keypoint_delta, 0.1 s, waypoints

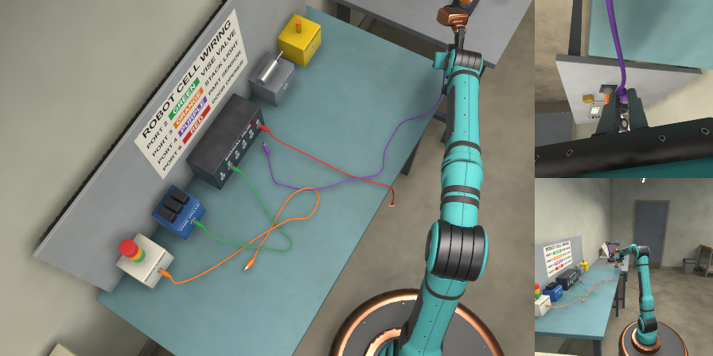R 403 1464 963, 5 76 65, -100 1 6, 13. Camera 2381, -10 92 37, 99 10 0

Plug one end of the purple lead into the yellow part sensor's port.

R439505510449500505474499494
